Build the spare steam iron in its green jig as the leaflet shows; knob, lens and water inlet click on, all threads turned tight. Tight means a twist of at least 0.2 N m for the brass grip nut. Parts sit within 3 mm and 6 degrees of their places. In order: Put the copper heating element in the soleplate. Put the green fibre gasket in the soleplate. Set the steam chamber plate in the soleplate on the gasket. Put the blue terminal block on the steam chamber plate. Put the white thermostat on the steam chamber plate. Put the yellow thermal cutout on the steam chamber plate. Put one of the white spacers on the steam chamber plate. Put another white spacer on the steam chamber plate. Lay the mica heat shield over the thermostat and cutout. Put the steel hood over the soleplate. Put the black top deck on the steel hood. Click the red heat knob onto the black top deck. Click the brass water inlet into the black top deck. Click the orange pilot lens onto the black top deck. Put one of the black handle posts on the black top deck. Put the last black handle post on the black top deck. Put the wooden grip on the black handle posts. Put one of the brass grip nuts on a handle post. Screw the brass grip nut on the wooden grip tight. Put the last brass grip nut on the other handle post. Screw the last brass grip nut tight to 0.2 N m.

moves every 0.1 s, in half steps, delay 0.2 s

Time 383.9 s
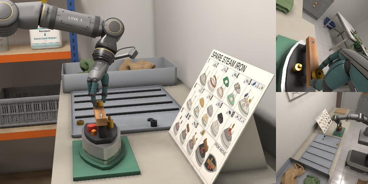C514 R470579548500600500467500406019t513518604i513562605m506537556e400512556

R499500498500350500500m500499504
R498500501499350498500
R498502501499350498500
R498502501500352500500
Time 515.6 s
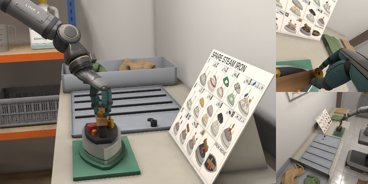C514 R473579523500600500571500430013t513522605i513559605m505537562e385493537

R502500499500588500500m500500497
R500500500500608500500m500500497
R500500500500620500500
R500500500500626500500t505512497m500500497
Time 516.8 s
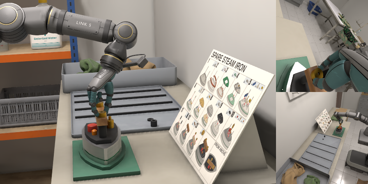C514 R474579523501600500420500440009t510524604i514555605m505537554e414521544

R500500500500534500500
hold
R500500500500506500500
Rt508512497
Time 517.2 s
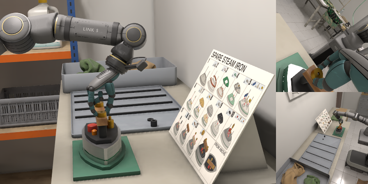C514 R474579523500600500405500467010t510524604i514555605m505538552e420528537

hold
hold
R500498500500496500500t504506499i500494499
R500498500500490500500t499500500i500499500
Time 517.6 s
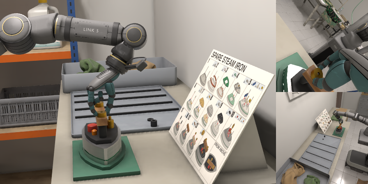C514 R474579523500600500405500468010t511524604i514555605m505538552e420528537

R500498500500478500500t499499500i500501500
R499498498500464500500t500499500i500501500
R499498498500446500500t500498500i500502500
R499498498500426500500t500497500i500502500
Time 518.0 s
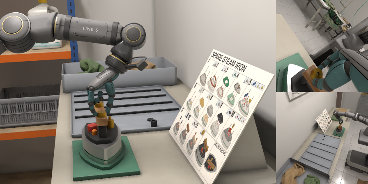C514 R474579523500600500409500459013t510522604i514558606m505538552e418526539

R502498499500402500500t500497500i500503500
R502498499500384500500t501497500m500499504
R499498498500370500500t502497500i499502500m500498506
R499498498500364500500m500499507
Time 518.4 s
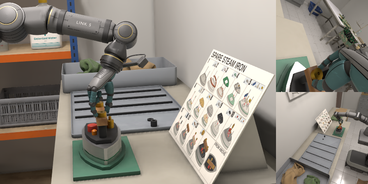C514 R474579523500600500431500428017t510520604i514560606m505538552e414521544

R497498500499362498500m500500505
R498500501499362498500m500500504
R498500501499362498500m500500502
R498500501500362500500m500500502
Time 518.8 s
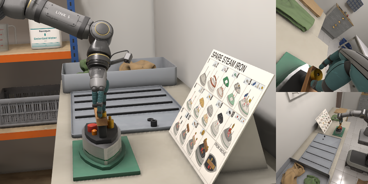C514 R474579523500600500497500400019t512517604i513561606m505536560e400507549

R500500500500362500500
R500502503500364500500
R500502503500376500500
R500500500502390499500
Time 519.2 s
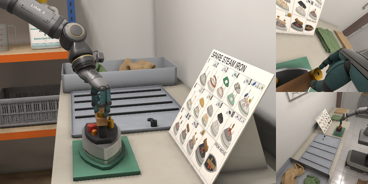C514 R473579523499600500573501431019t512517604i513562606m505536562e385493538

R502498499502402499500
R502496496500412497500
R502496496500418497500
R502496496500420497500
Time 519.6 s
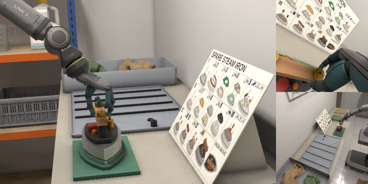C514 R473580524498600500598502482019t512517604i513562606m505536562e382489526

R503496498499418498500
R504496499502412499500
R506496501502412499500
R506496501503420498500
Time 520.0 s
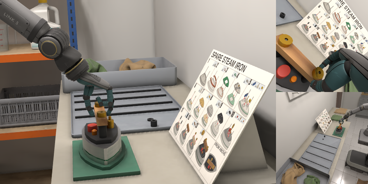C514 R473579523499600499597501526019t512517604i513562606m505536562e383490515

R504496499507436499500
R503498498513452507500
R503500495522466515500
R506500495529474523500
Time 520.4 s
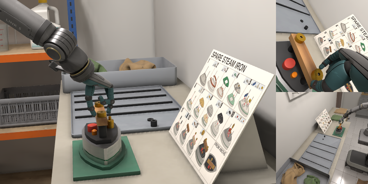C514 R474579523499600501582500558019t512517604i513562606m505536562e386492508

R505502493532480528500
R505502493533484532500
R505504493534486534500
R506504495536488536500
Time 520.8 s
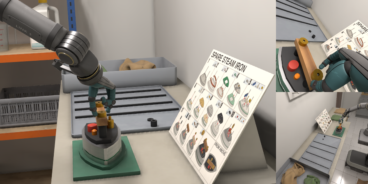C514 R474579523484597517571500570019t512517604i513562606m505536562e395499501

R506504495534490537500
R506504495534492537500
R506504495532494538500
R505506496532496538500
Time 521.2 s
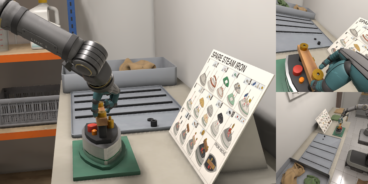C514 R474579523464587533567500574019t512517604i513562606m505536562e404509495

R505506496531498536500
R505506496531498536500
R503506495529498533500
R502506496526500530500
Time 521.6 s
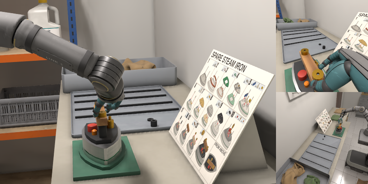C514 R474579523447571546566500576019t512517604i513562606m505536562e411521492

R500504497520500522500
R500502500514500514500
hold
hold
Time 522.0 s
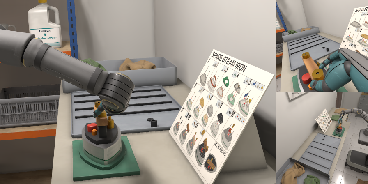C514 R474580522438557553565500576019t512517604i513562606m505536562e415530491

hold
hold
R502500499500502500500t501504501i500494500
R502500499500504500500
R502500499500506500500t501504500i500494499
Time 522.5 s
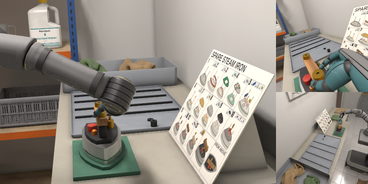C514 R474580523437556554565500576018t512518604i513560606m505536562e416531491

R499498498500508500500t500505500i500494500
R499498498499510498500t500501500i500499500
R499500498500512500500t501512497i501489497m500500499
R499500498500514500500t502523492i503478491m500500497
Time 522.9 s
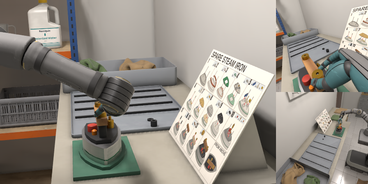C514 R475580523439556556568500574012t513521605i513556606m505536562e415530491

R499500498500516500500t503530487i505471486
R499498498500518500500m500500497
R498498497500522500500t503530487i505471486m500500497
R499498498500524500500i505471486
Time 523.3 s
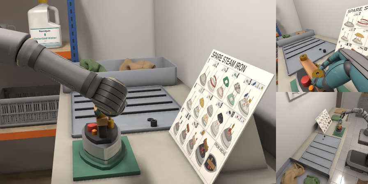C514 R474580522443556561573500568009t513524604i513554605m505536560e413526489

R499498498500524500500i505471486m500500497
R499498498500524500500
R499500498500524500500
R499500498500524500500t505528488m500500498e470472488
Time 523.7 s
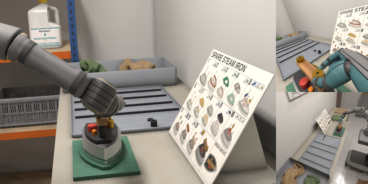C514 R474580522451556567581500559008t511524604i513554605m505536556e409521488

R499500498500526500500
R499500498500526500500
R499500498500524500500t506528488m500501499
R499500498500520500500
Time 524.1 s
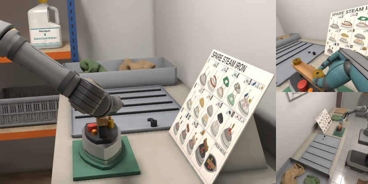C514 R474580522462556574589500546008t510524604i513554605m505536554e404516486

R500500500500516500500
R500500500500512500500
R500500500500510500500
R500500500500510500500
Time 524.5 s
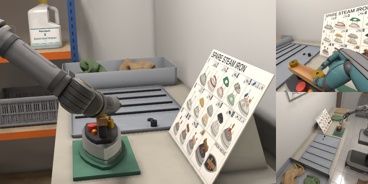C514 R474580522469556577593500537009t510524604i513554605m505537553e401513485

hold
R500500500499508498500t508528488m500501499
R500500500500510500500
R500500500500510500500
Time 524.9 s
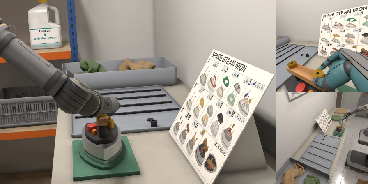C514 R474580522472556578594500534009t510525604i513554605m505538553e400511486

R500500500500510500500
R500500500500510500500
R500500500500510500500
R500500500500510500500
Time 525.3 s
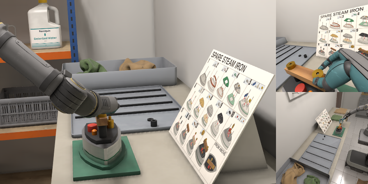C514 R474580522475556579595500530009t511524604i513554605m505538552e399510486

R500500500500508500500
R500500500502508499500
R500500500502510499500
R500500500500510500500
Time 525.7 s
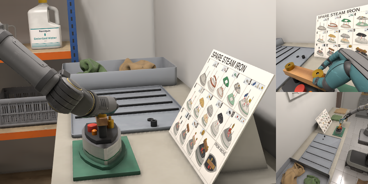C514 R474580522479556580597500525009t511524604i513554605m505538552e397509486

R500500500500510500500
R500500500500514500500
R500500500500520500500
R498500501500524500500
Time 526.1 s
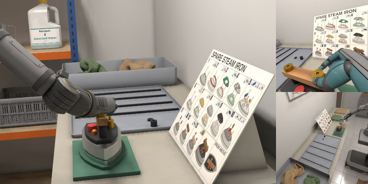C514 R474580522483556581598500520009t511525604i513554605m505538552e396508486

R497500500500524500500
R498500501500520500500
R500500500500516500500t509528487
R500500500500512500500
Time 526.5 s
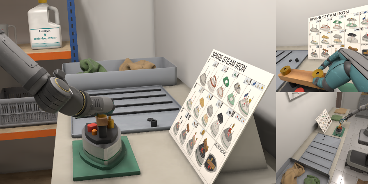C514 R474580522493556583600500508009t511524604i513554605m505538552e392505486

R500500500500510500500
R500500500500510500500
R500500500500510500500
R500500500500510500500
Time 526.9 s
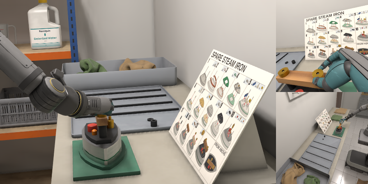C514 R474580522498556583600500503009t512524604i513554605m505538552e391504486

R500500500500510500500
R500500500500510500500
R500500500500510500500
R502500499500498500500
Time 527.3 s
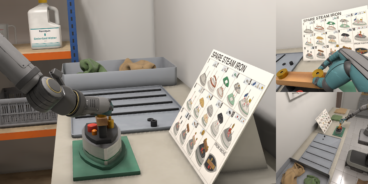C514 R474580522502556583600500498009t512525603i513554605m505538552e390503487

hold
R503500500
hold
hold
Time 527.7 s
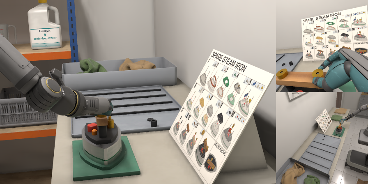C514 R474580522501556583600500499009t512525604i513554605m505538552e390503487

R500500500500504500500
R500500500500506500500
R500500500498510501500
R500500500498514501500
R500498500500516500500
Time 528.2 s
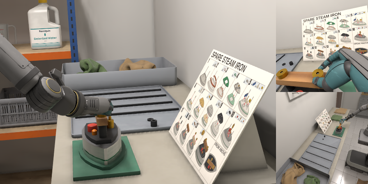C514 R474580522502556583600499499009t512525603i513554605m505538552e390503487

R500500500500518500500
R500500500501516502500
R500500500501514502500
R500500500500512500500t509528488
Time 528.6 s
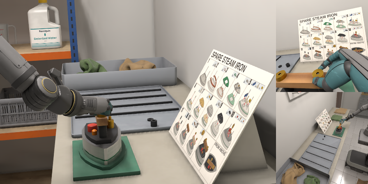C514 R474580522508556582600500490009t512525603i513554605m505538552e388501487

R500500500500510500500
hold
hold
hold
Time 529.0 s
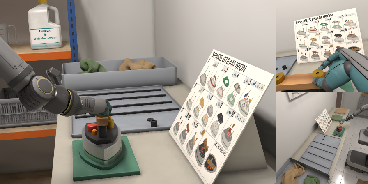C514 R474580522513556582599500485009t512524604i513554605m505538552e387500488

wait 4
R500500500500504500500
R500500500500508500500
R500500500500514500500
R500498500500518500500
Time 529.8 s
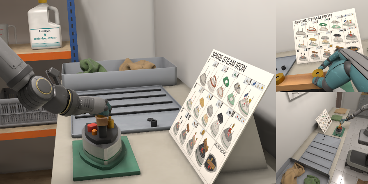C514 R473580522513556582599500484009t512524604i513554605m505538552e386500488

R498500501500522500500
R498500501500524500500
R498500501500526500500
R498500501501528502500
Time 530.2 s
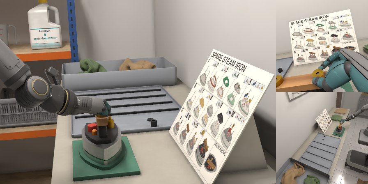C514 R473580522521556580597500475009t512524604i513554605m505538552e385498489

R498500501500528503500
R498500501500528503500
R498500501498526501500
R498500501500522500500
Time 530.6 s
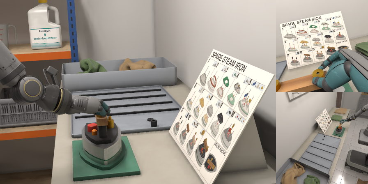C514 R473580522532556577592500462009t512524604i513554605m505538552e383496493

R500500500500518500500
R500500500500514500500
R500500500500512500500
R500500500500510500500t510528489
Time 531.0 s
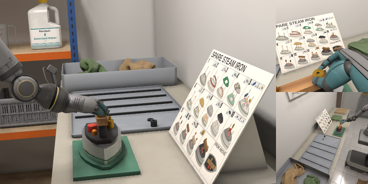C514 R473580522540556573588500452009t512524604i513555605m505538552e383494497

hold
hold
hold
hold
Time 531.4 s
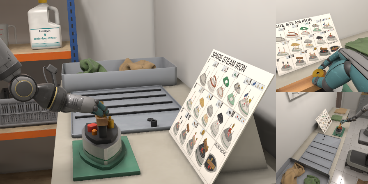C514 R473580522543556571586500448010t513524604i513555605m505538552e383493498

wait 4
Re507494525
Re511490543
Re515488554
Re513490556
